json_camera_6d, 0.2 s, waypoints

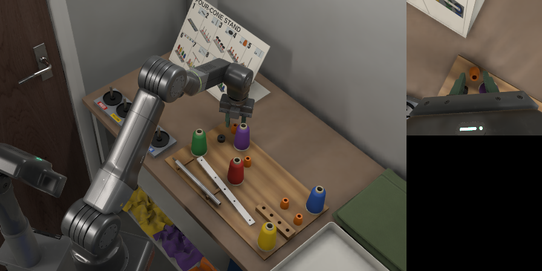R 111 -38 1908, -1 65 76, 97 19 -15, 41. Base. Camera 1469, 1 -65 -76
{"arm": {"position": [0.111, -0.038, 1.908], "rotation": [0.241, -0.738, 0.630, 0.970, 0.192, -0.147], "gripper": 0.041}, "base": [0.000, 0.000, 0.000]}

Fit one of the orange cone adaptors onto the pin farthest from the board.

{"arm": {"position": [0.111, -0.029, 1.917], "rotation": [0.241, -0.739, 0.629, 0.970, 0.192, -0.147], "gripper": 0.041}, "base": [0.000, 0.000, 0.000]}
